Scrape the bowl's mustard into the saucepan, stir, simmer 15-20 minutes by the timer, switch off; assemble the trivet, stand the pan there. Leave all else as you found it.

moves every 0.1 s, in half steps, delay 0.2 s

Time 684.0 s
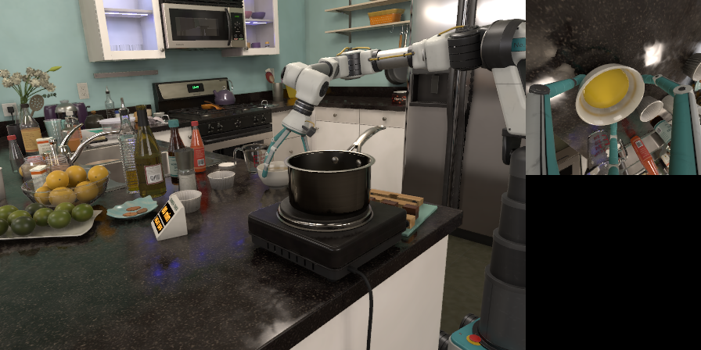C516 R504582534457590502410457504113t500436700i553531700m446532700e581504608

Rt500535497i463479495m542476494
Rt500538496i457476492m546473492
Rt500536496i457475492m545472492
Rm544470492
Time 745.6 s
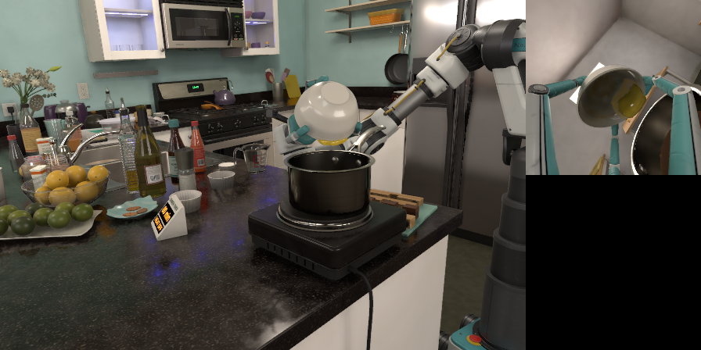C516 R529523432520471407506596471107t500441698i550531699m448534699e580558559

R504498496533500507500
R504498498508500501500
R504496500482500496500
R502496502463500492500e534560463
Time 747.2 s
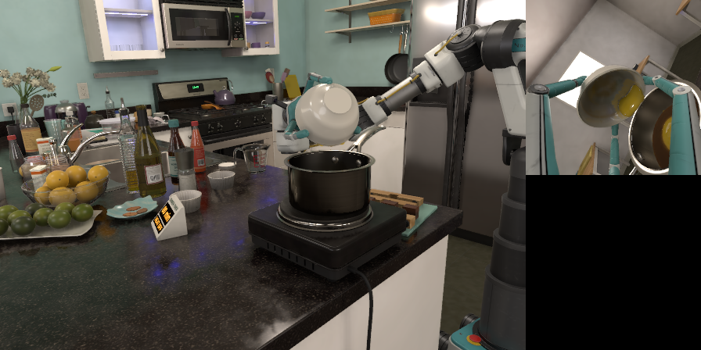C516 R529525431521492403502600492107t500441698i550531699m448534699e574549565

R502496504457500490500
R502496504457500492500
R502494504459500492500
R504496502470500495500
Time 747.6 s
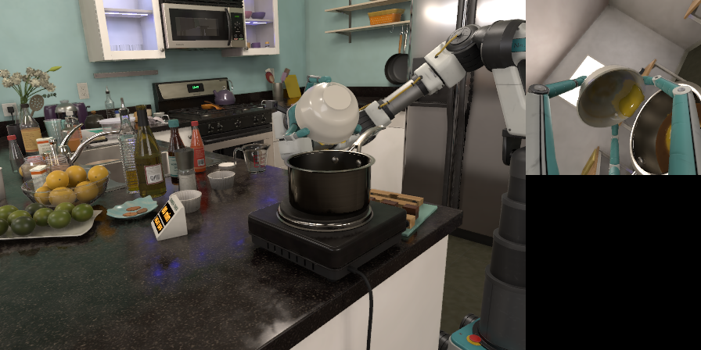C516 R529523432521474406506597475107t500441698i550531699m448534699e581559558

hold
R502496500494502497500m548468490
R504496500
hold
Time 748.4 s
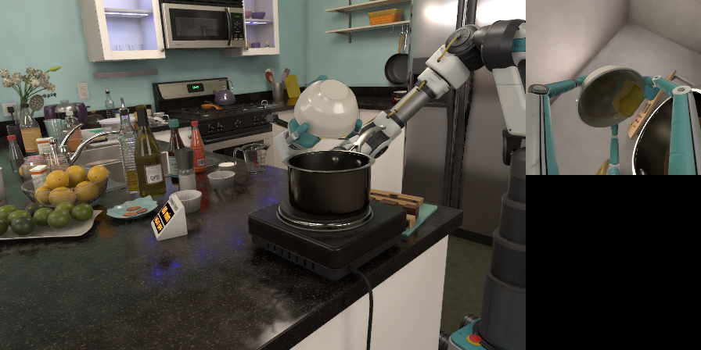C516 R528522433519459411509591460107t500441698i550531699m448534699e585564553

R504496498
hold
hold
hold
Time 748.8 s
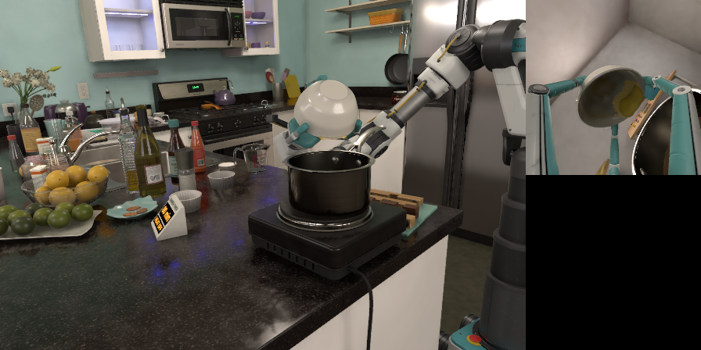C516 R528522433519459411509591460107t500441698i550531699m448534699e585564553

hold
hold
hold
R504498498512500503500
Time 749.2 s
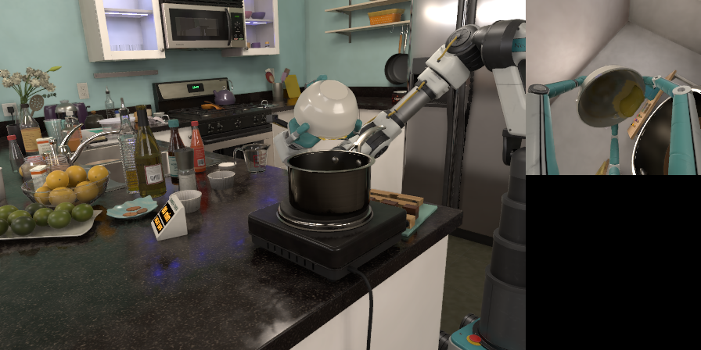C516 R528522433519459411509591460107t500441698i550531699m448534699e585564553

R504498496525500507500
R504498496537500510500
R504500496541500510500
R504500496537500508500
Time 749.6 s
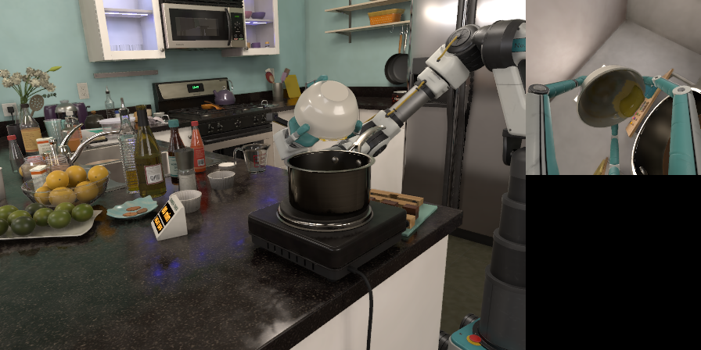C516 R528523432520466408507594467107t500441698i550531699m448534699e582560557

R504500496527500507500
R504498498504500500500
R504496500480500496500
R504496502463500492500
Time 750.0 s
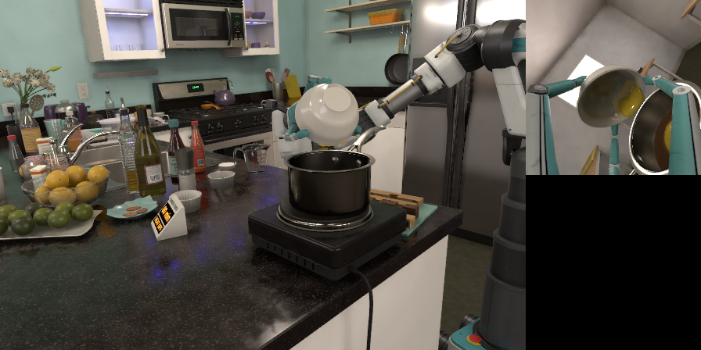C516 R529525431521485403503599485107t500441698i550531699m448534699e577553563

R502494502455500489500
R502494502461500492500
R502494500471500493500
R504494498496500500500
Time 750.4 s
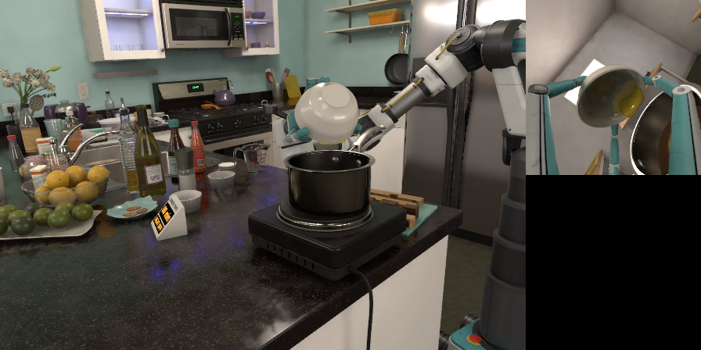C516 R529523432520466408507594467107t500441698i550531699m448534699e583563555

R504498498518500504500e479470532
R504498498537500510500
R504500498543500510500
R504498498539500510500
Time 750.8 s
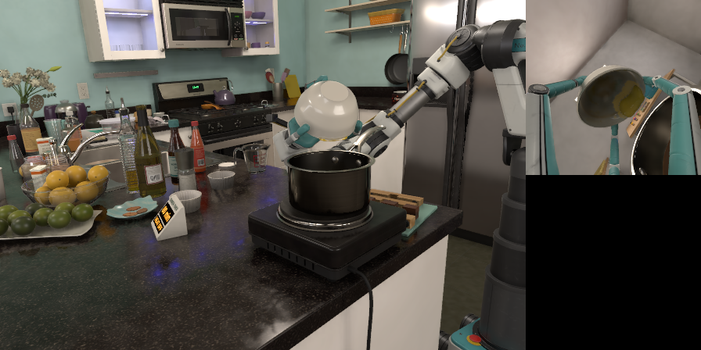C516 R529523432520464409508593465107t500441698i550531699m448534699e582561557

R504500498529500507500
R504498498506502501500m549470490
R504496500482500496500
R504494502463500492500
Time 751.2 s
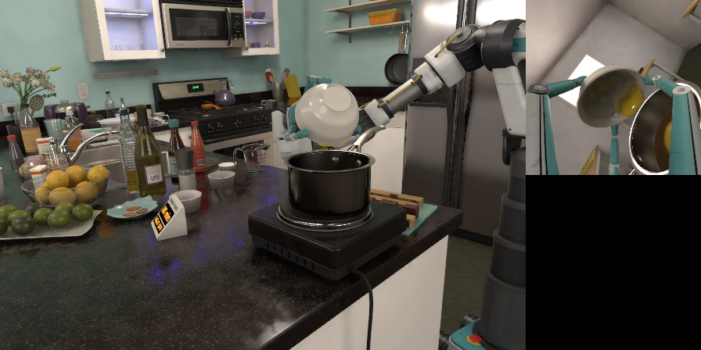C516 R529525431522484404503599485107t500441698i550531699m448534699e577552563

R502494502455500489500
R502494502459500490500
R502494500471500493500
R504494498496500500500
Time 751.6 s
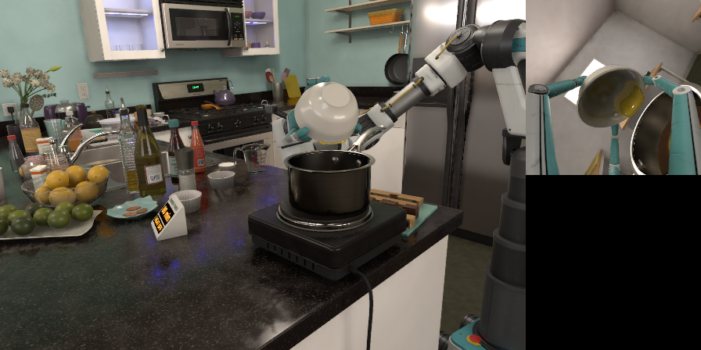C516 R529523432521466408507594467107t500441698i550531699m448534699e583562556

R504498498520502504500
R504498498537502510500
R504500498543500510500
R502498498541500510500
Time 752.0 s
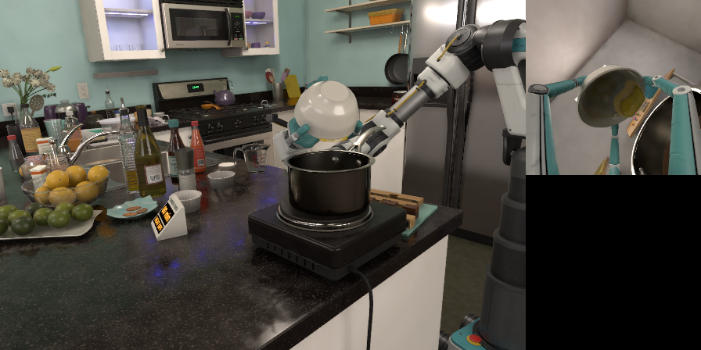C516 R528523432520465409508594466107t500441698i550531699m448534699e582561557

R504500498531500507500
R504498498506500501500
R504496500480500496500
R504494500461500492500
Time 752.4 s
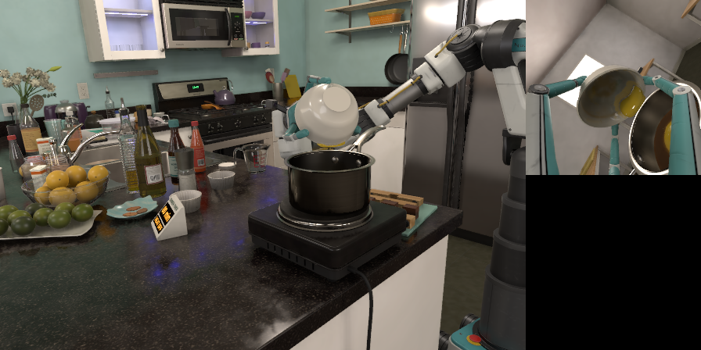C516 R529525432521485403503599486107t500441698i550531699m448534699e577552564

R502494502455500489500
R502494502459500492500
R504494502469500493500
R504496500494500499500
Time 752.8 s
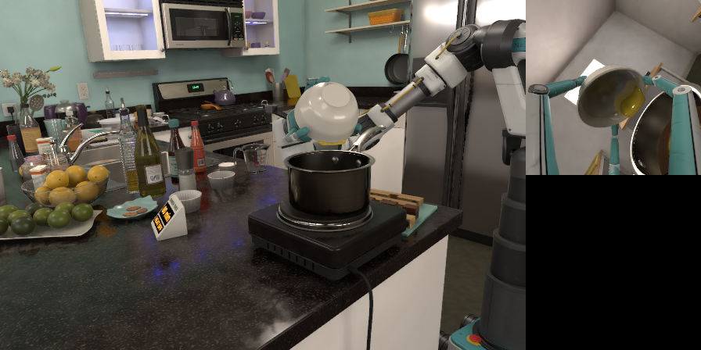C516 R529523432520467408507594467107t500441698i550531699m448534699e583562555

R504498498518500504500
R504498498537500508500m548468490
R504500496543500510500
R504500496541502510500
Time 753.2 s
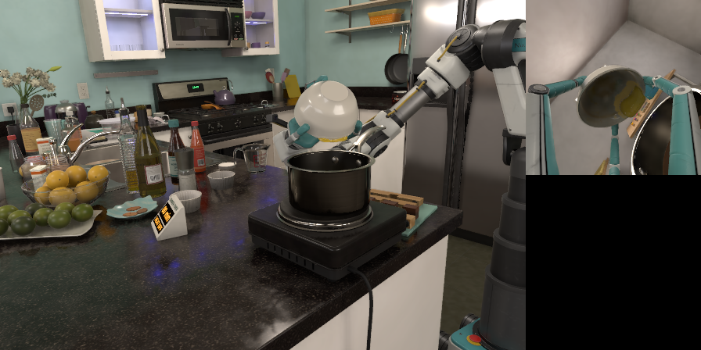C516 R529523432520464409508593465107t500441698i550531699m448534699e582561557

R504500496531502507500
R504498498508500503500
R504494500482500496500
R502496500465498492500e532552457
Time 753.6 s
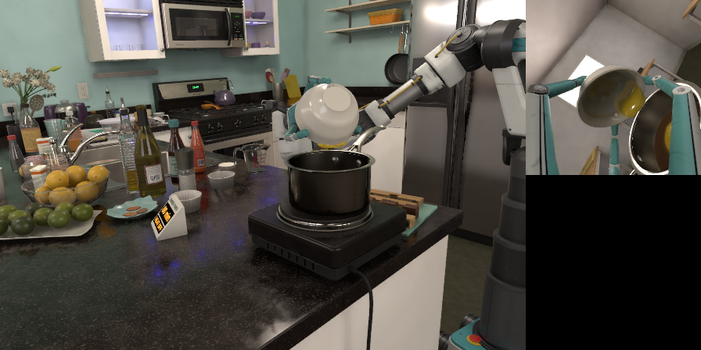C516 R529525431521485403503599485107t500441698i550531699m448534699e577553563

R502494502457500490500
R502492502455500489500
R504492502459500492500
R504494500470500495500
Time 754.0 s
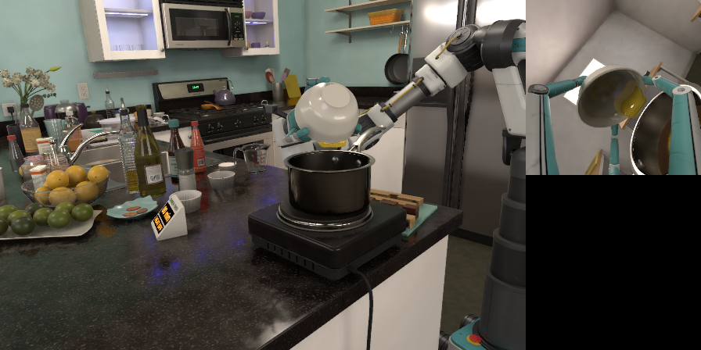C516 R528523432521467408507594468107t500441698i550531699m448534699e582562556

hold
hold
hold
hold
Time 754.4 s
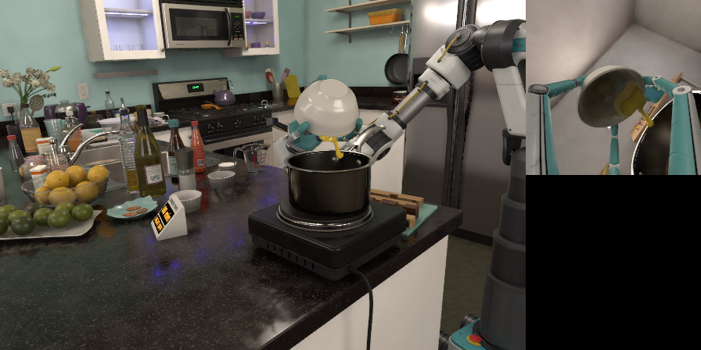C516 R528522433519453414510588454107t500441698i550531699m448534699e586566550

hold
hold
hold
hold
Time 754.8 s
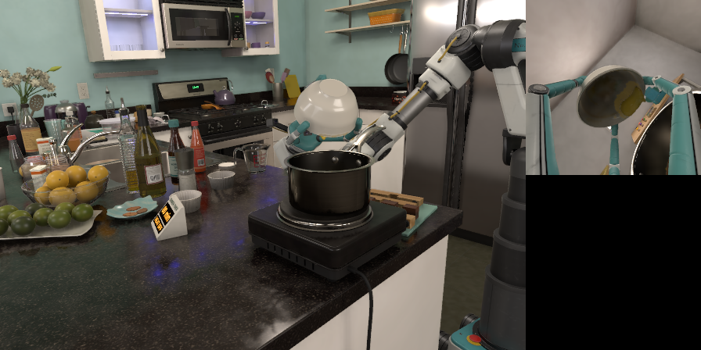C516 R528522433519452414510588453107t500441698i550531699m448534699e586566550

hold
hold
hold
hold
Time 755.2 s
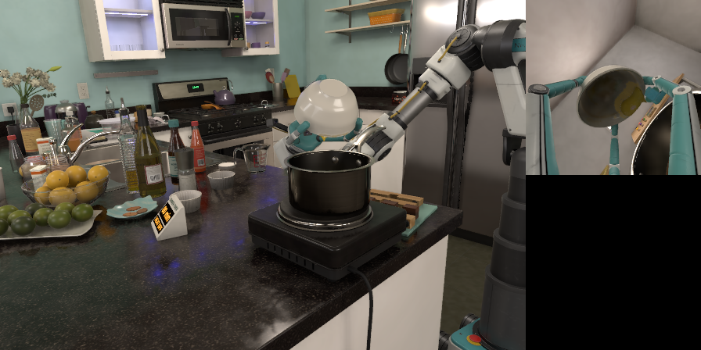C516 R528522433519452414510588453107t500441698i550531699m448534699e586566550

hold
hold
R504496498512500501500
R504496496526500505500
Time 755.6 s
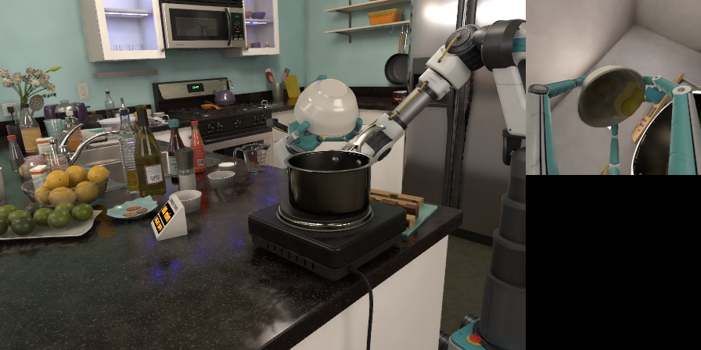C516 R528522433519452414510588453107t500441698i550531699m448534699e586566550

R505494494539500508500m549469490
R505494492547500511500
R505496492549502511500
R505496490551502513500
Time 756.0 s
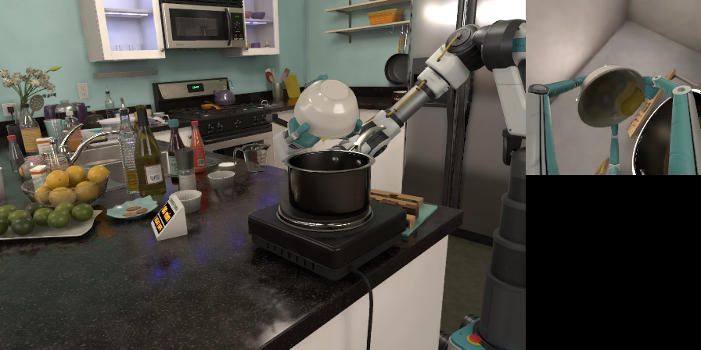C516 R529522432520465408508594466107t500441698i550531699m448534699e581560557

R507496491551500513500
R505494490551500511500
R505494490551500511500
R505494490547500511500
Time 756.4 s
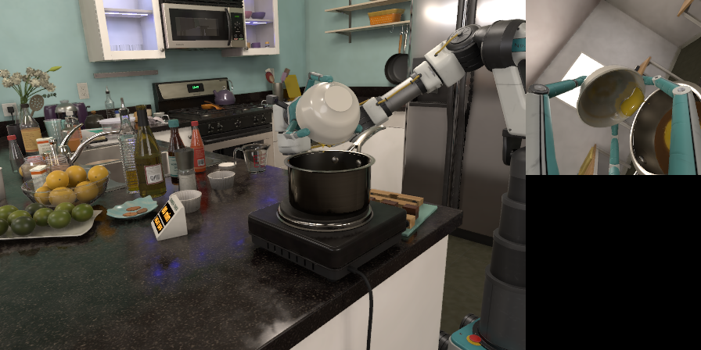C516 R529524430522494403501600494107t500441698i550531699m448534699e572545566

R505494494525500507500
R502496500500500500500
R502500504477500494500
R501500508461500492500
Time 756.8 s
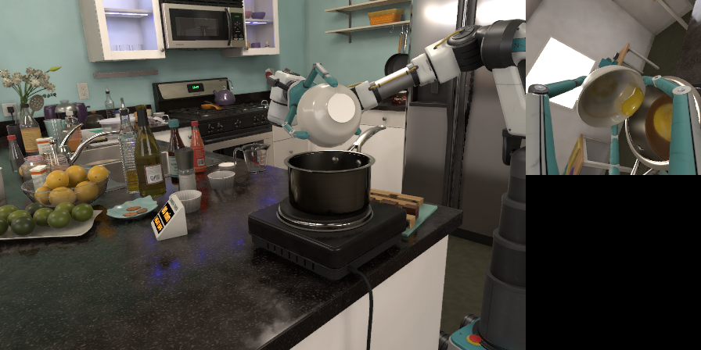C516 R529525428521516404497599515107t500441698i550531699m448534699e567535567

R501498508453500491500
R501500508449500489500
R501500508449500489500
R501500508449502489500e553584449
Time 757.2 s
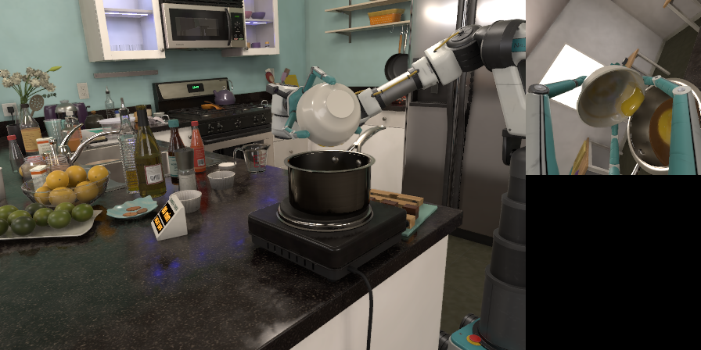C516 R529524430522495403501600495107t500441698i550531699m448534699e574549564

R501498508449502489500
R501498506451502489500
R504498504457500490500
R504498502471500493500
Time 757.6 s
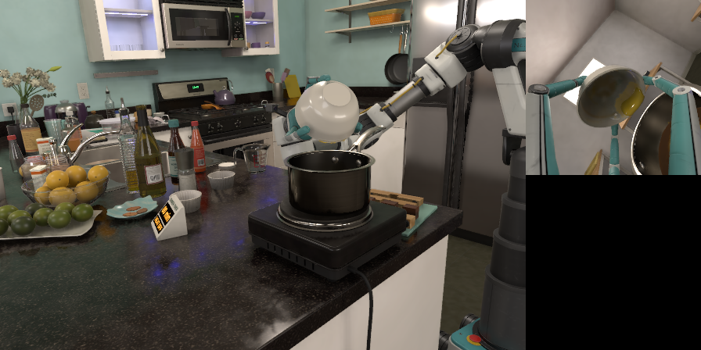C516 R529522432520467408507594468107t500441698i550531699m448534699e582562555

R504496498494500499500
R504496496520500504500
R504494496537500508500
R504494496547500511500
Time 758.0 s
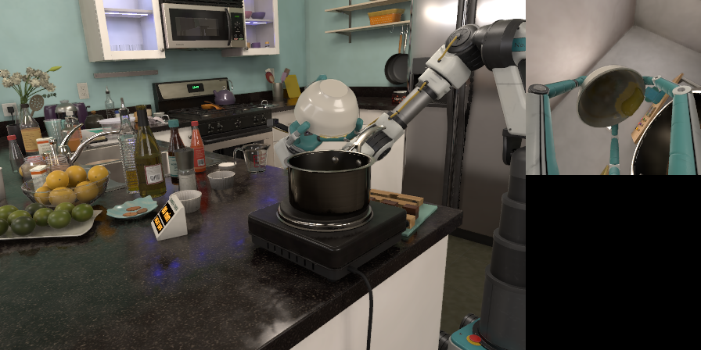C516 R529522432519454413510589455107t500441698i550531699m448534699e585565552

R505496494549500511500
R505494492551500513500
R505496490551500511500
R505494490551500511500
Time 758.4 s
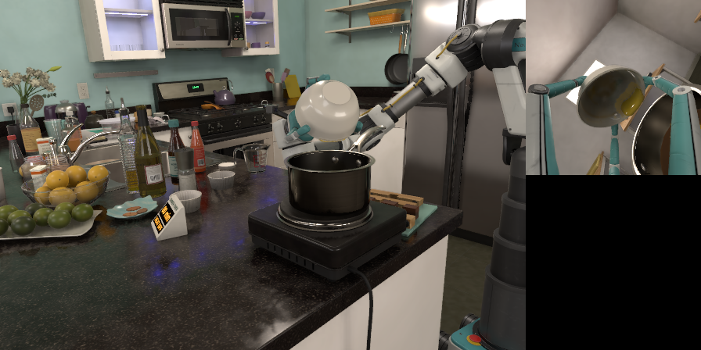C516 R529523431521478405505597478107t500441698i550531699m448534699e577554562

R505494490551500511500
R505494490547502511500
R503496494529502507500
R502496500506500503500
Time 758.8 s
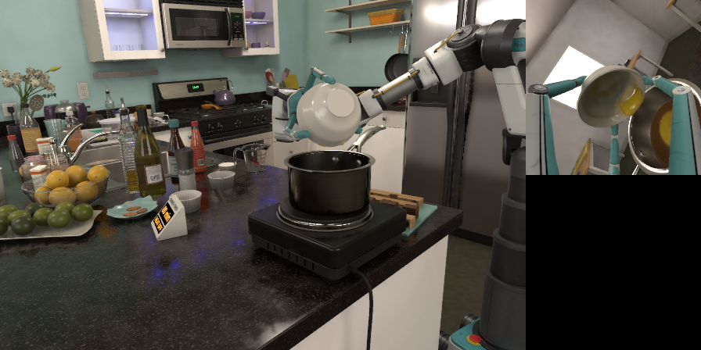C516 R529525429522506403499600506107t500441698i550531699m448534699e569538567

R504498504482500496500
R501498508465500492500
R503500508455500491500
R501500508449500489500
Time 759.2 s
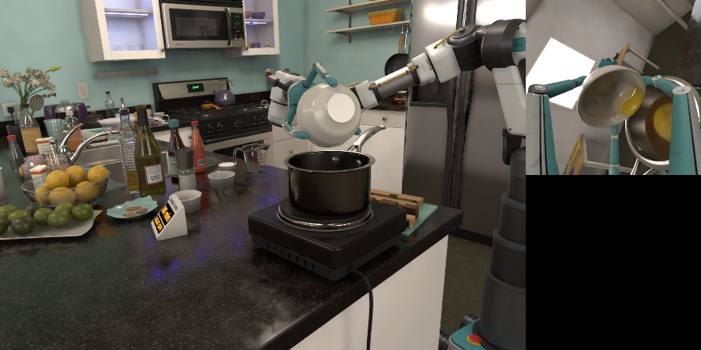C516 R529525429521510403498599510107t500441698i550531699m448534699e570539567

R501500508449500489500
R501500508449500489500
R501498508449502489500e550580441
R501498506449502489500e549572434
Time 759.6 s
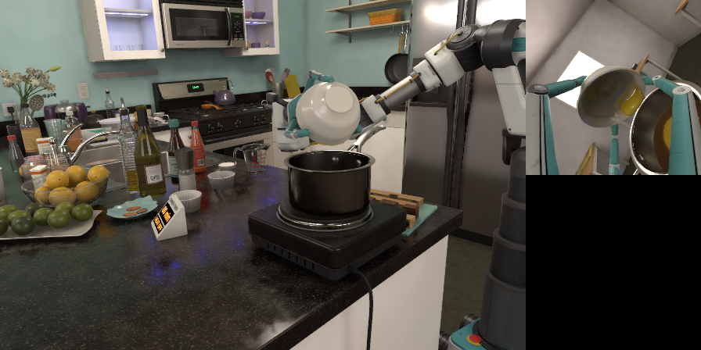C516 R529523430522482404504598483107t500441698i550531699m448534699e578555561

R502498504451500489500
R502498502457500490500
R504498502471500493500
hold
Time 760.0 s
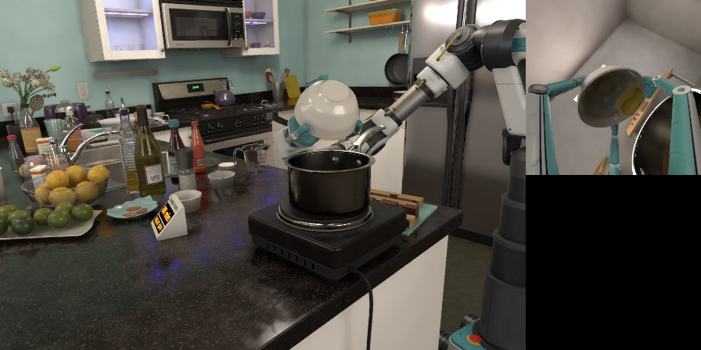C516 R528522432519455413510589456107t500441698i550531699m448534699e585565550

hold
R504496500498500500500
hold
hold
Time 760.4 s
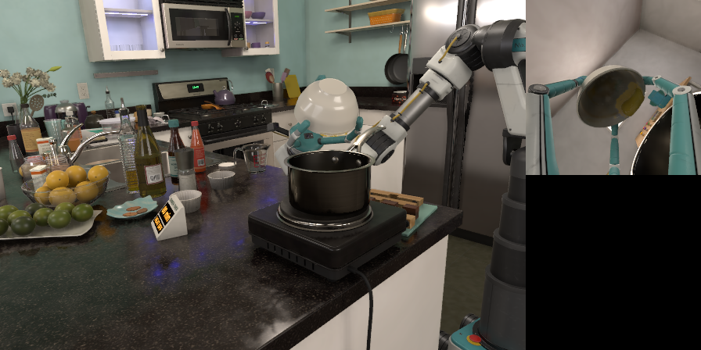C516 R528521433518447417512585448107t500441698i550531699m448534699e588568547

hold
hold
hold
hold
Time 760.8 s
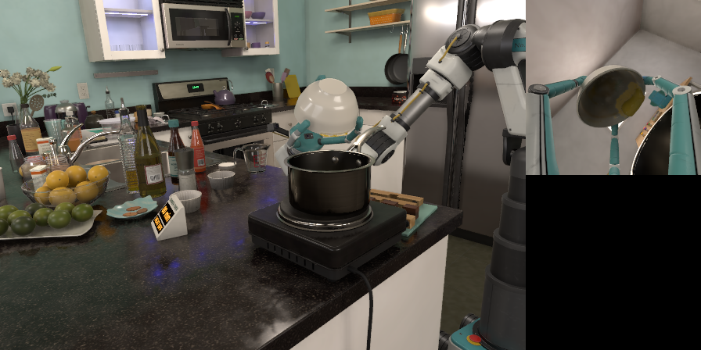C516 R528521433518446418512584448107t500441698i550531699m448534699e588568547

hold
hold
hold
R502496498504500502500
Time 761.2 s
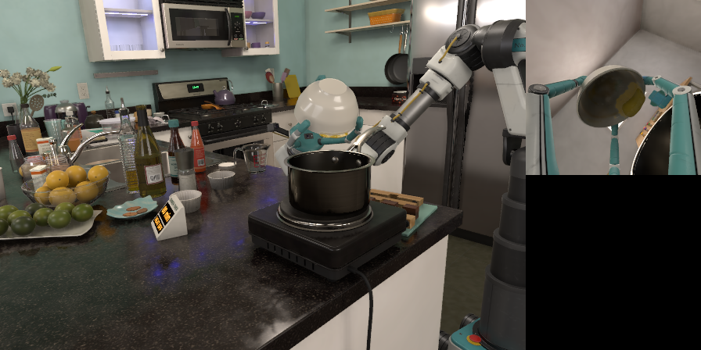C516 R528521433518446418512584448107t500441698i550531699m448534699e588568547

R504496496510500503500
R505494494521500506500
R505494494533500507500
R505494492541500510500
